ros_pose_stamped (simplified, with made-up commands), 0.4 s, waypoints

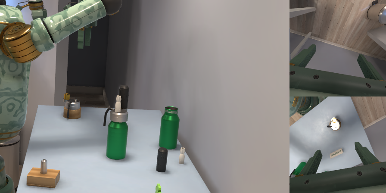R 402 -13 1166, 0 1 -100, 70 72 1, 84. L 404 445 1139, 18 6 -98, 29 95 11, 106. Base. Camera -490 -1688 1457, 57 78 -25, 82 -57 9
right_pose: {position: {x: 0.4020, y: -0.0135, z: 1.1659}, orientation: {x: -0.377, y: -0.926, z: -0.003, w: 0.000}}
right_gripper: {position: 0.0840}
left_pose: {position: {x: 0.4039, y: 0.4446, z: 1.1391}, orientation: {x: 0.153, y: 0.983, z: 0.042, w: 0.087}}
left_gripper: {position: 0.1060}
base: {forward: 0.0000, left: 0.0000, turn_left: 0.000}

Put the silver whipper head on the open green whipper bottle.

right_pose: {position: {x: 0.3924, y: -0.0064, z: 1.1046}, orientation: {x: -0.716, y: -0.698, z: -0.003, w: 0.000}}
left_pose: {position: {x: 0.4437, y: 0.4887, z: 1.0685}, orientation: {x: 0.372, y: 0.905, z: 0.133, w: 0.156}}
base: {forward: 0.0000, left: -0.0001, turn_left: 0.000}
